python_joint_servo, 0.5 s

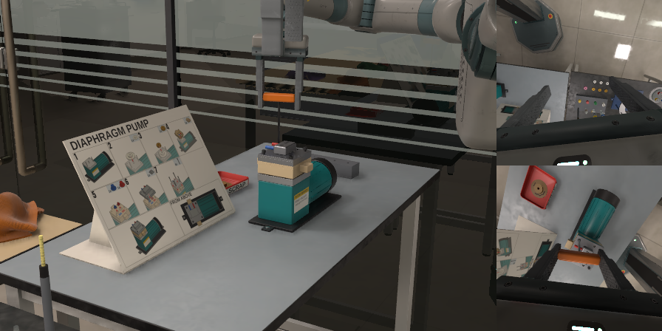R joints 84 53 -75 116 -90 100 151, 536 -285 283, 0 0 -100, -100 -2 0, 79. L joints 8 123 14 115 129 -95 28, 377 460 533, 0 0 -100, 0 100 0, 128. Torso joints 790. Base. Camera 198 1347 640, 24 -93 -30, -97 -25 0
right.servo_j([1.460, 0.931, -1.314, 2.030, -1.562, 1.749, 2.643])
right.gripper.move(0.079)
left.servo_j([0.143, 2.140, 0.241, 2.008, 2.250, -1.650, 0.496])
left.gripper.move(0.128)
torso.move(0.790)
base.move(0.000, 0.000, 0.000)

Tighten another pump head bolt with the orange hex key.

right.servo_j([1.468, 0.931, -1.313, 2.029, -1.552, 1.755, 2.292])
right.gripper.move(0.069)
left.servo_j([0.144, 2.137, 0.239, 2.012, 2.248, -1.648, 0.498])
torso.move(0.792)
